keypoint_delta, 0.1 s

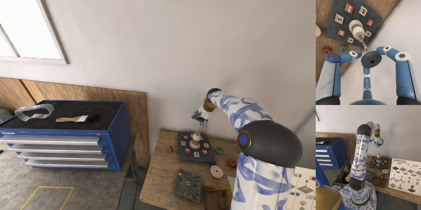R 289 477 567, 7 92 38, 9 -38 92, 45, tips 0 -26 143, 31 12 145, -31 12 145. Base. Camera 771, 0 53 85, 100 0 0

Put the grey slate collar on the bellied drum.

R498517500503495514501506486t500500500i486498496m514498496 B500500500
